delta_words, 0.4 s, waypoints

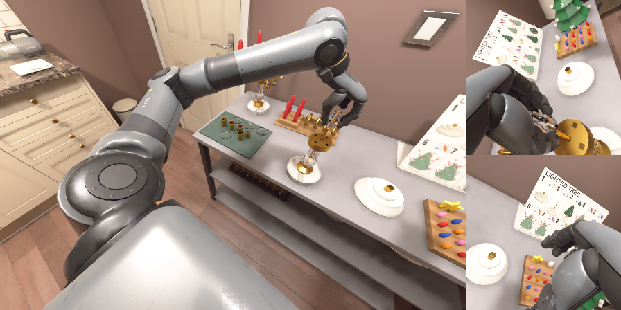R 473 212 114, 0 100 1, 80 0 60, 96, tips 17 -13 122, 29 106 123, 6 107 125, -18 107 121. L 285 274 355, 2 100 0, -99 2 16, 23, tips 17 -26 123, 25 -64 125, 6 -67 125, -14 -43 56. Base. Head 38 50. Camera 541, 0 77 64, 100 0 0

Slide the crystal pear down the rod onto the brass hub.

R right 0 L down 43 tipaway 0 close 15t501485496i500506499m500507497r500500500
